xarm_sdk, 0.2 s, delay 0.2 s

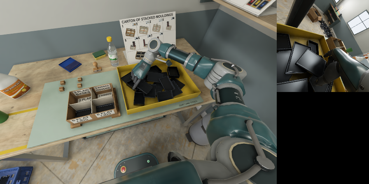R 523 -132 72, 12 18 -98, -64 76 6, 62, tips 15 -6 125, 15 100 125, 6 44 74, -10 40 66, -22 39 59. Base. Camera 123 -22 577, 55 -15 -83, -26 -97 0
arm.set_servo_cartesian([523.4, -132.5, 72.3, 176.2, 12.1, -140.6])
arm.set_gripper_position(552)
arm.move_thumb(15.1, -5.7, 124.6)
arm.move_index(15.1, 99.6, 125.4)
arm.move_middle(6.2, 43.7, 74.3)
arm.move_ring(-9.9, 39.9, 66.2)
arm.move_little(-21.5, 38.8, 59.4)
base.move(0.0, 0.0, 0.0)

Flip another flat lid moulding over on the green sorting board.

arm.set_servo_cartesian([523.3, -132.4, 72.5, 176.2, 12.2, -140.6])
arm.set_gripper_position(385)
arm.move_thumb(15.2, 7.7, 124.8)
arm.move_index(15.2, 84.6, 125.6)
arm.move_middle(6.3, 43.7, 74.4)
arm.move_ring(-9.9, 39.9, 66.5)
arm.move_little(-21.0, 39.3, 59.9)
